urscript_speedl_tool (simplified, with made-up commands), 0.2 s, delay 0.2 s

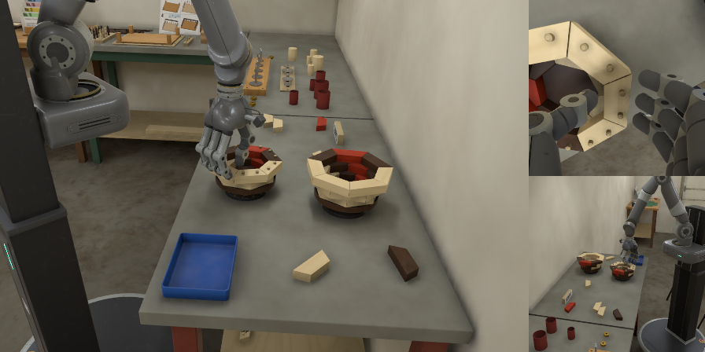R -73 496 934, -2 100 -2, -67 -3 -75, 45, tips 0 -35 176, 30 33 178, 0 33 178, -30 33 178. Base. Camera 610, 1 49 87, 100 -3 0

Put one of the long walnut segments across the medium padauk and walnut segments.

speedl(in_tool([0.212, -0.048, -0.043, 0.04, 0.00, 0.34]), a=5)
rq_move(162)
set_thumb([0.000, 0.000, 0.000])
set_index([0.000, 0.000, 0.000])
set_middle([0.000, 0.000, 0.000])
set_ring([0.000, 0.000, 0.000])
set_base([0.000, 0.000, 0.00])
